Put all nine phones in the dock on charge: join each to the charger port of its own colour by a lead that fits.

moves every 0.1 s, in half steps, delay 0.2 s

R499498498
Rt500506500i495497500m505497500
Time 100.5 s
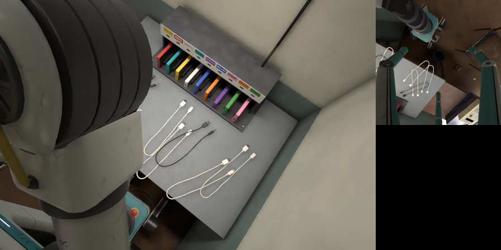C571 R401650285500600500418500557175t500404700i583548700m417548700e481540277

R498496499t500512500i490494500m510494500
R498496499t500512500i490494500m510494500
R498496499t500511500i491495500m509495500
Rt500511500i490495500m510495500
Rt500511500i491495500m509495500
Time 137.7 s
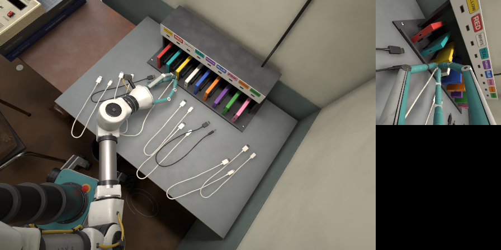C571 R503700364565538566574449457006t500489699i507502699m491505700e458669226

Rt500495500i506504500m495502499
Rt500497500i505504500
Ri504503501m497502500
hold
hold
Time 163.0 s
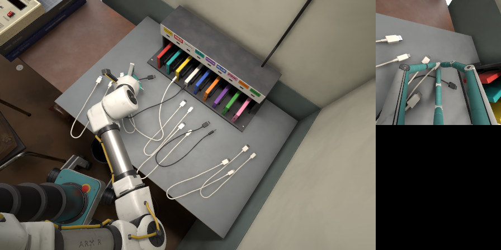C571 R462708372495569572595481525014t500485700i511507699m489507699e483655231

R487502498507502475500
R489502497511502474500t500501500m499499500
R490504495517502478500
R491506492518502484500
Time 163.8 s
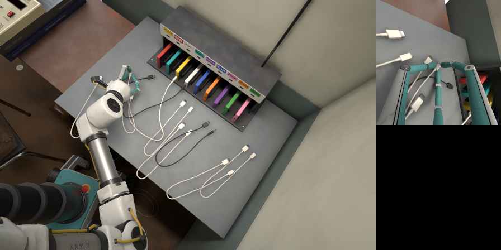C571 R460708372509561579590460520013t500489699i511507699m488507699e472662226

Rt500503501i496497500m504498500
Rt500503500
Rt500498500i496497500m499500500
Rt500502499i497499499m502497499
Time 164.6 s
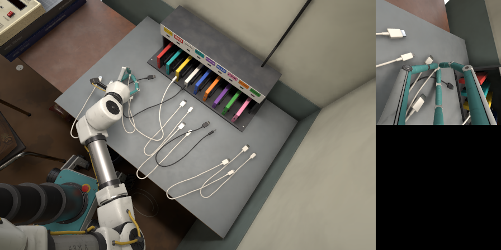C571 R460709372509560579589460520004t500493699i507503699m492506699e471663226

Rt500505499i495499499m504494498
hold
hold
hold
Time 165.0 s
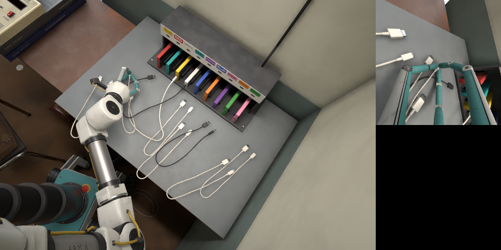C571 R460709372509560579589460520004t500493699i507503699m492506699e471663226

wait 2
R500494500m504493498
R500490500e513492502
R498482501
R498476499
R498474499
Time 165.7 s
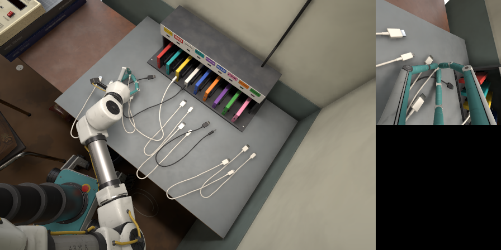C571 R460708372509560579589460520003t500493699i506503699m491506699e472662226

R498474499
R498476501
R498482501t500506498i498499499
hold
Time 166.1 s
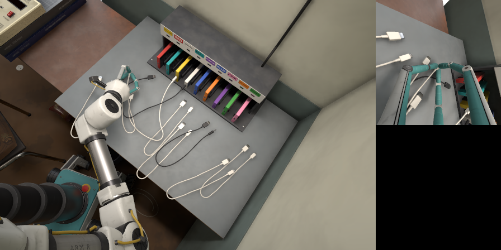C571 R460705372509560579589460520003t500492699i505503698m491506699e474661226

hold
hold
R498496499
hold
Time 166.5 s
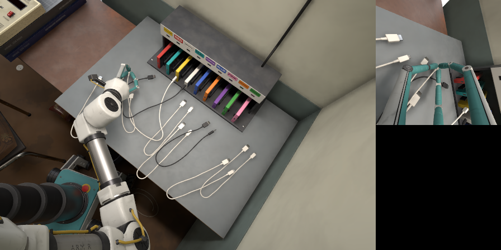C571 R460703372509560579589460520004t500493699i506504698m491506699e474661227

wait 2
R507486494502504499500t500509496i493495497m510490495
R516476489505510496500t500511495i491494496m511489494
R532470480512520492500m512489494
R542472471519530486500i492495497e438524452
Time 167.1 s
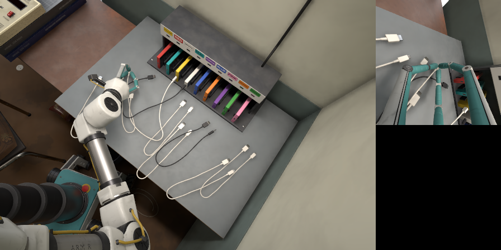C571 R461702371510560580590460519003t500493699i505503698m491505699e474661226

R552480464522536483500
R558488462524540483500t500511496i492494497m512488494
R563498465524540483500t499513495i490493496m514487493
R566506470524542483500t499515495i488492495m516486492e385534471
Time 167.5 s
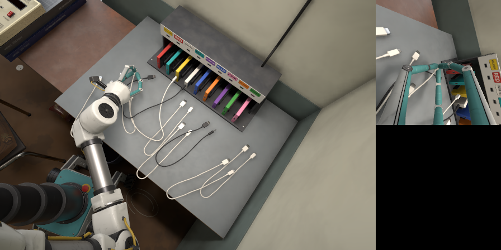C571 R469698367526551582588453501002t500493698i505503698m492505699e462665219

R568512484526542482500t499515494i487492494m517485491e388532495
R565516500524540483500t499514494i490493495m515486492
R555518515520532484500t499511496i494496497m511489494
R543514527515524487500t499511496
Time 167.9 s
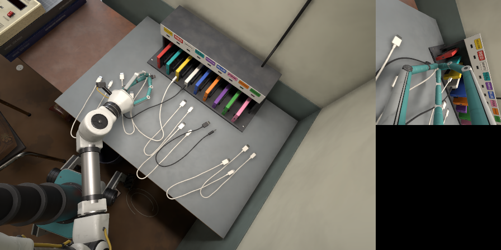C571 R481698363549537579581447475001t500493699i504502698m492505699e445671217

R531508526t499511496
R521502523t499511496
hold
R504498507
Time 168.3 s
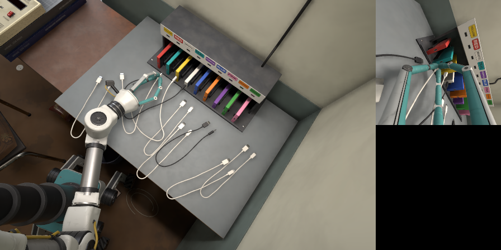C571 R490700366561527575573444461002t500493698i505503698m492505699e439673224

hold
Rt499511496i495495498m512488494
hold
hold
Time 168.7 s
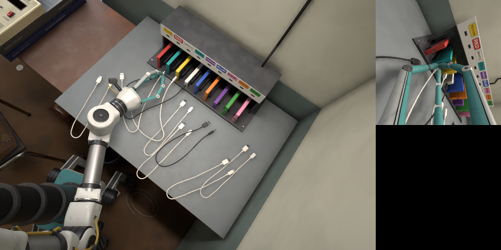C571 R491700368561527575573444460002t500493698i505503698m492505699e439673225

hold
R499496502501502504500
R501496504502504506500
R502496508503506510500
R502496508503506510500
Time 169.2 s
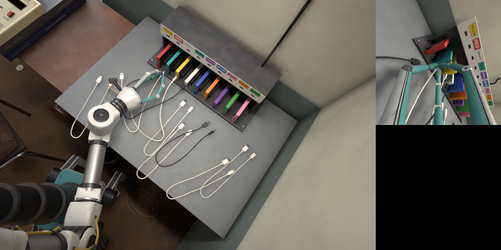C571 R491700368561527574573445460002t500493699i505503698m492505699e439673226

R504496507
R504496505
R503498503
R503498503t499512495i496496498
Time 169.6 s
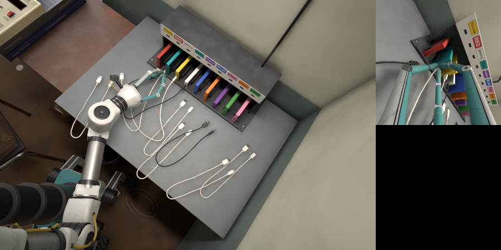C571 R492700369562529573575449457002t500493699i505502698m492505699e438674228

R503500503
R503500503
R503500503
hold
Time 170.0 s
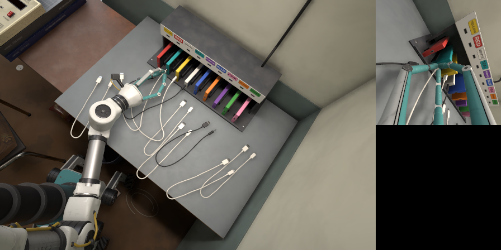C571 R493700370562529573575449457002t500493698i505503698m492505699e438674228

R501496502498500501500
R501496504497500503500
R501496504495500504500
R503496503493500506500t499513496i495496498m513487493
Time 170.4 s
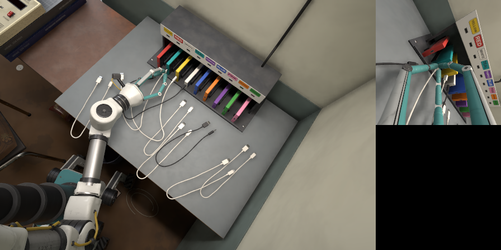C571 R493700370562530573575449457002t500493698i505503698m492505699e438674229

R504496505492500507500t499514495i493494497m515485492
R504494505490500507500t499516494i490493496m517484491
R504492507490500507500t499517493m518484490
R505492509492500507500t499516494
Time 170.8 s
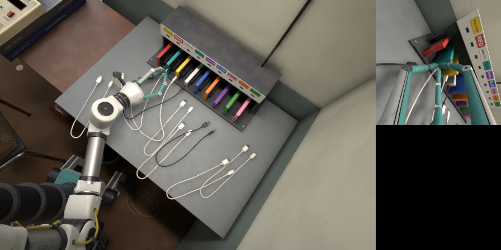C571 R493700371561534572576450459002t500493699i505502698m492504699e439674230

R507492510492500507500t499515494
R508492512492500507500t499515494m517485491
R510492514491500505500
R511494516493500504500t499516494i492494497
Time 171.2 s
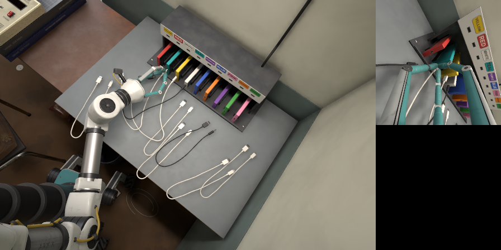C571 R494700371559540570578451462001t500492699i504502698m491504698e441674232

hold
Rt499516494
R504500507498500501500t499516494i494495498m518487492
R504500507t499516494
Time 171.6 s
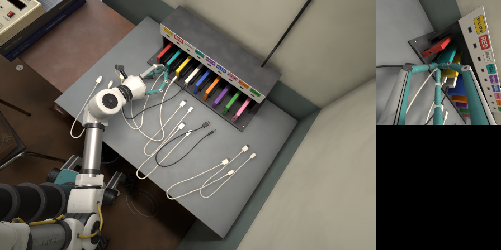C571 R494699372558544568580452463001t500493699i503501697m491503698e442674234

Rt499516494
Rt499516494
Rt499516494
Rt499516494
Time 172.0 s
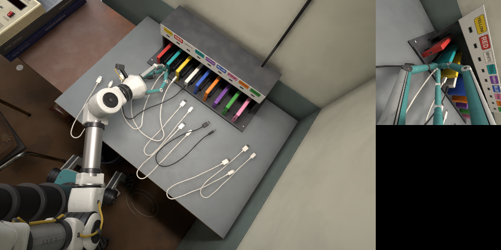C571 R494699372558545568580452464001t500493699i504501698m491504698e442674234

Rt499516494
Rt499516494
Rt499515494i494496498m517486492
R501500502t499515494i495496498m515487492
R499498498t499514495i496497499m515487493
R496498495t499513495i497497499m514488493
R494498493t499513495
R494498493t499513496i497497499m513488494
Rt499509497i500499500m509491496
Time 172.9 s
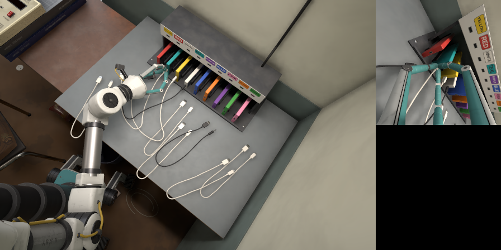C571 R494699372558545568580452464001t500493698i504501698m491504698e442674234

Rt499509497
Rt499509497
Rt499510496
hold
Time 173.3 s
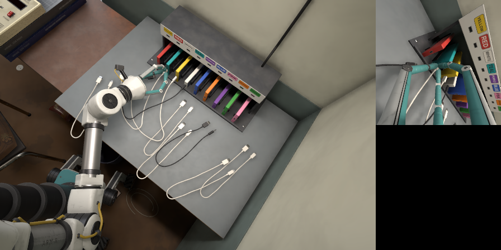C571 R494699371558545568580452464003t500492699i505502699m491504698e442674233

hold
Rt500505498i499499500m505495498
R498498499t500499500i500499500m500499500
Ri501500500m499500500
Rt500498500i502501500m499500500
R497496497t500498500i503502500m498501500
R494494493t500497500i503502500m498501500
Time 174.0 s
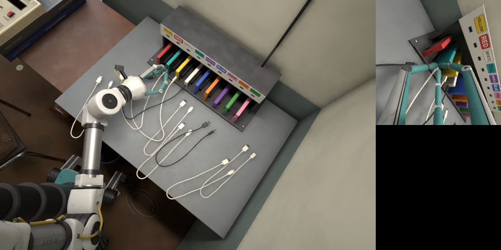C571 R494699371558545568580452464005t500491699i506502699m490506699e441674233

R488488487t500495500i506504500m495503500e506498486
R484484480t500495500m497502500
R477476471m499501500
R471472467i502502501
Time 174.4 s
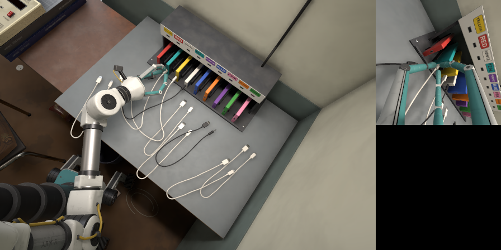C571 R493699370558545568580452464015t500486699i511506699m486508699e441674232

R469474474501506504500
R469480486500514508500
R464484498501524516500
R456486505500534523500e424510560
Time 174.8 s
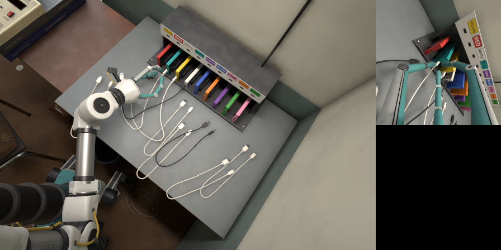C571 R489695366559546567580453462019t500484699i514508700m486508699e438674229

R450486506500538527500
R446488508500542527500
R446492508500542527500
R446496508500542527500
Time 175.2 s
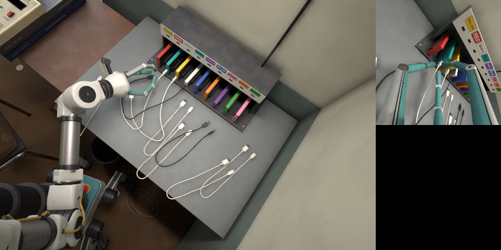C571 R483694366563552557577463449019t500484699i514508700m486508699e429675236

R446500508500542529500
R448504507500540529500e442484578
R454506507499536525500e473488564
R464510504499528519500e489490549
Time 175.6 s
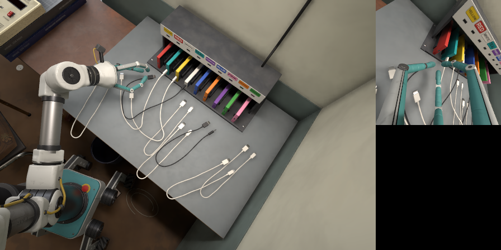C571 R474695366566564541567476430019t500484699i514508700m486508699e411673252

R474512503500518513500
R482514501500510506500
R487510500
hold
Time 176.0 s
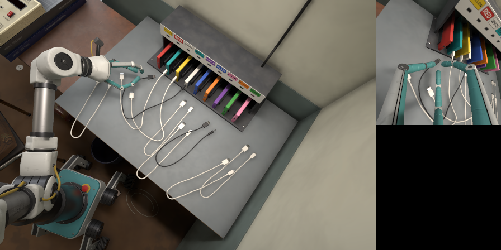C571 R469697367564569532560481422019t500484699i514508700m486508699e410672258

hold
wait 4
R509500502i499499499
R521504506500502500500t500504499i493496498m505497499
R535510513500504500500t500501500i498499500m501499500
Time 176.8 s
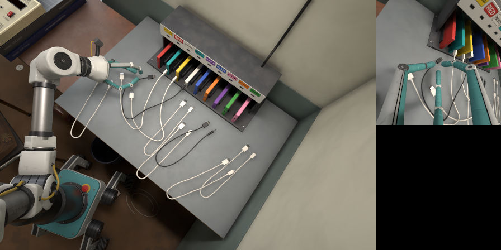C571 R469698367564570532559481422019t500484699i514508700m486508699e410672258

R542516517500506500500t500501500i499499500m502499500
R544526516t500505499i495497498m506497498
R539532513499506498500t500499500i499500500m500500501
R527536507t500503499i495498499m504498499
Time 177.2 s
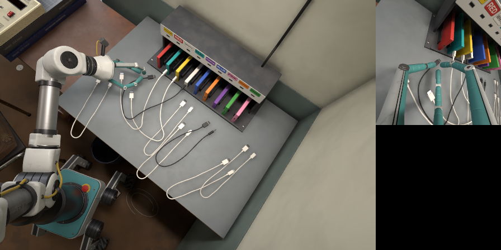C571 R474700369565570530557481420013t500486699i511506699m489506699e413672261

R516530504t500498502i504502502m497502502
R506524500502502499500t500499501
R500518500
hold
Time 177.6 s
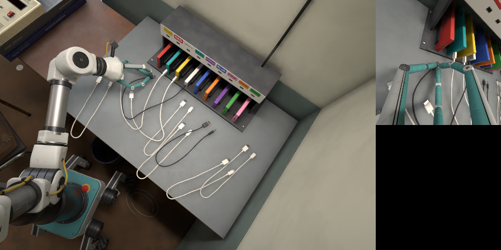C571 R479706370566569528555480419009t500487699i509505699m491506699e415672262

Ri501501500m499500500
R498502499
hold
Rt500499501
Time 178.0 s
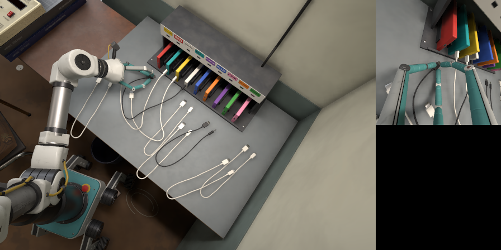C571 R479707370566569529555481419013t500488699i512507699m488507700e415672262

hold
R498500499498500501500t500496501i502501500m498501500
R498500501496500499500t500495501
R499500502493500498500t500495501
R497500505491500498500t500495501
R496500507491500497500e509496522
R494502508488500493500
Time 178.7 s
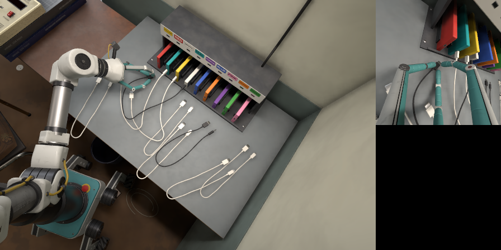C571 R479707370567569528555479419018t500484700i514508700m486508700e415671264

R494502508485500490500
R493502506483502486500
R493502504486502481500t500501500
R491504505491502476500t500501500m499500500
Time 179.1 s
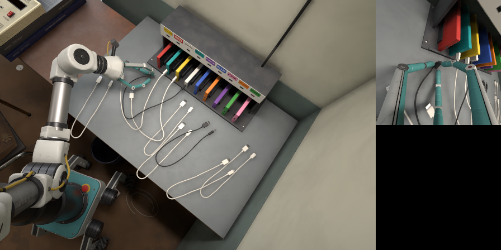C571 R479708371569569523554472421020t500481700i514508700m487508700e416670268

R489508505495500474500t500501500
R491508505t500501500
R492506502499500490500
hold
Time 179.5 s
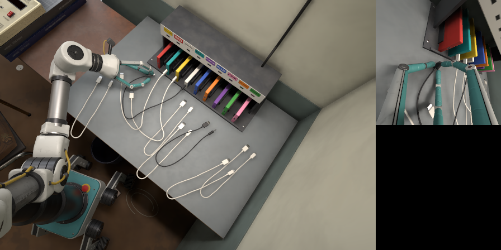C571 R478708372577561518549461422019t500484699i514508700m486508700e416670270

R498502499499500498500t500502500i498499500m502498500
Rt500504500i496497500m504497500
Rt500504500m504497500
R499498498t500500501i495497500m504497500
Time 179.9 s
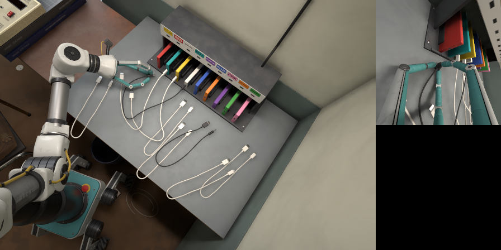C571 R478708373579559518548460422017t500486699i513508700m487508700e416670270

Rt500502499i495498498m504496498
Rt500507497i489495495m509494495
Rt500508497m510494495
hold
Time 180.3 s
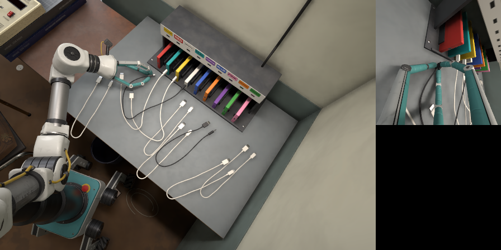C571 R478708373579558518548459422012t500488700i511506700m490506700e416670270

R498496499t500505498
Rm510495496
hold
R498496499t500503500i491498498m509495497
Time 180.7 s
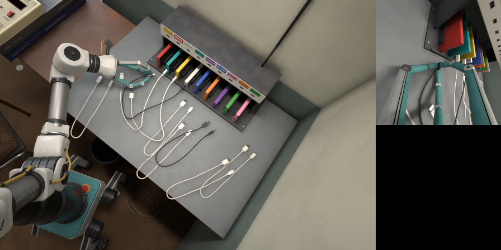C571 R478708373579558518548459422008t500491698i510504698m490506699e416670270

Rt500501500i493500498m507496497
hold
Rt500502499
R498494499i494500499
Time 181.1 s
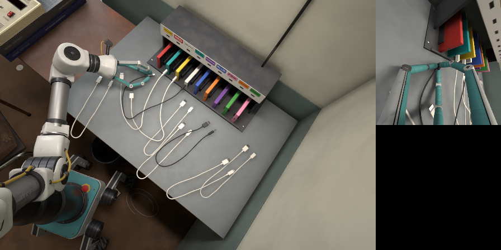C571 R478708373579559518548459422008t500491699i510504698m490506699e416670270

R498488499t500503499i497499500m505496499
R498482499
R498476499m505496498
R498474499t500504499
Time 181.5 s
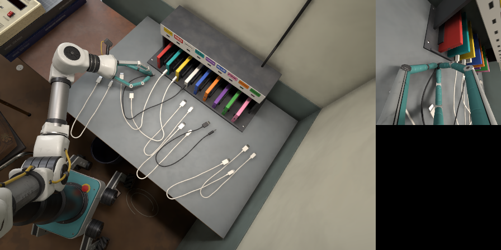C571 R478708373579559518548459422007t500490698i508505699m492506699e416670270

R498474499
R498478499
R498482501
Ri498498499m504496498
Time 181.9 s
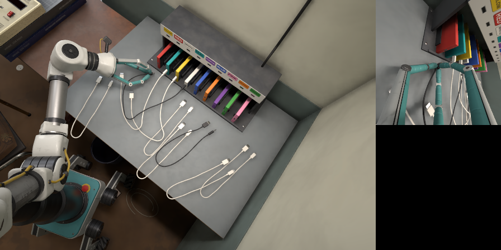C571 R478704372579559518548459422006t500490699i508505699m492506699e416670270

R500492500
hold
hold
hold
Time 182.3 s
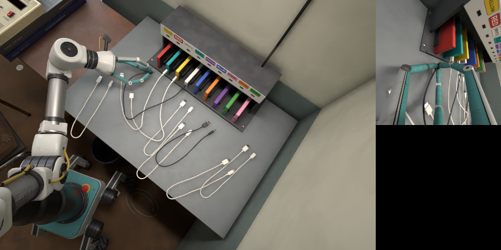C571 R478703373579559518548459422006t500490699i508505699m492506699e415670270

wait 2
R494476493t500505498i496497498m506494497
R494452485500498500500t500506498i496496498
R496420472500492500500e501508477
R503396460500482500500e509512460
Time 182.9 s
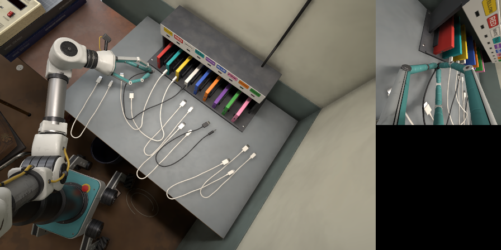C571 R478701372579559518548459422006t500491699i508504698m492505699e415670270

R519386444498476501500e521518444
R534386432499470502500e531520435
R550394421499468502500e542520429
R563402415498468501500e551518427
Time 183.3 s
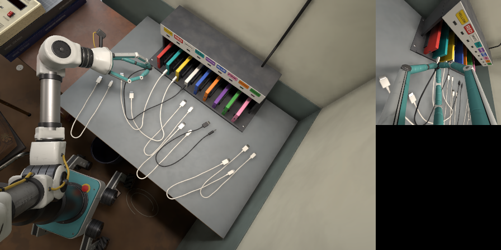C571 R480684365576560527557460429006t500491699i508504698m492505698e417672262

R572410410498468501500e562514426
R579418408498468501500i496498499m505493498e572510425
R583426407498466501500e581504422
R587432406498466501500e587500420
